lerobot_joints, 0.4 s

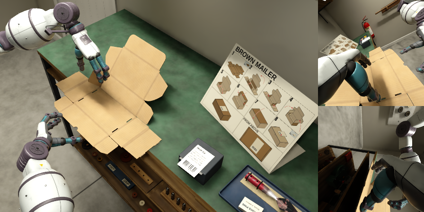R joints 46 49 -71 132 -15 -38 -10, 524 -5 869, 88 4 -47, -2 100 4, 119, tips 22 -13 152, 30 129 154, 5 130 155. L joints 70 31 -40 90 84 -84 -40, 724 79 993, -5 -8 -100, -13 99 -7, 105, tips 21 5 153, 30 -121 155, 6 -121 155. Torso joints 501. Base. Camera 243 -848 1866, 46 50 -73, 73 -69 -1
{"right_j1.pos": 45.7, "right_j2.pos": 49.3, "right_j3.pos": -71.4, "right_j4.pos": 132.0, "right_j5.pos": -15.5, "right_j6.pos": -38.3, "right_j7.pos": -9.9, "right_grip.pos": 100, "right_thumb_x.pos": 22.0, "right_thumb_y.pos": -13.5, "right_thumb_z.pos": 151.7, "right_index_x.pos": 30.2, "right_index_y.pos": 129.3, "right_index_z.pos": 153.7, "right_middle_x.pos": 5.4, "right_middle_y.pos": 130.3, "right_middle_z.pos": 154.8, "left_j1.pos": 69.9, "left_j2.pos": 31.0, "left_j3.pos": -39.8, "left_j4.pos": 90.5, "left_j5.pos": 84.0, "left_j6.pos": -84.2, "left_j7.pos": -40.4, "left_grip.pos": 88, "left_thumb_x.pos": 21.2, "left_thumb_y.pos": 4.7, "left_thumb_z.pos": 153.3, "left_index_x.pos": 29.6, "left_index_y.pos": -120.5, "left_index_z.pos": 154.9, "left_middle_x.pos": 5.8, "left_middle_y.pos": -120.9, "left_middle_z.pos": 154.8, "t1.pos": 500.8, "forward.pos": 0.0, "left.pos": 0.0, "turn_left.pos": 0.0}

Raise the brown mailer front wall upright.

{"right_j1.pos": 40.2, "right_j2.pos": 46.1, "right_j3.pos": -69.9, "right_j4.pos": 123.3, "right_j5.pos": -23.7, "right_j6.pos": -31.7, "right_j7.pos": -6.4, "right_grip.pos": 100, "right_thumb_x.pos": 21.8, "right_thumb_y.pos": -12.9, "right_thumb_z.pos": 152.0, "right_index_x.pos": 30.9, "right_index_y.pos": 128.7, "right_index_z.pos": 153.9, "right_middle_x.pos": 5.5, "right_middle_y.pos": 130.5, "right_middle_z.pos": 154.8, "left_j1.pos": 67.8, "left_j2.pos": 26.7, "left_j3.pos": -45.3, "left_j4.pos": 86.4, "left_j5.pos": 77.9, "left_j6.pos": -81.1, "left_j7.pos": -48.6, "left_grip.pos": 89, "left_thumb_x.pos": 21.4, "left_thumb_y.pos": 5.1, "left_thumb_z.pos": 153.7, "left_index_x.pos": 29.6, "left_index_y.pos": -120.7, "left_index_z.pos": 154.9, "left_middle_x.pos": 5.8, "left_middle_y.pos": -121.1, "left_middle_z.pos": 154.8, "t1.pos": 500.9, "forward.pos": -0.2, "left.pos": 0.0, "turn_left.pos": 0.0}
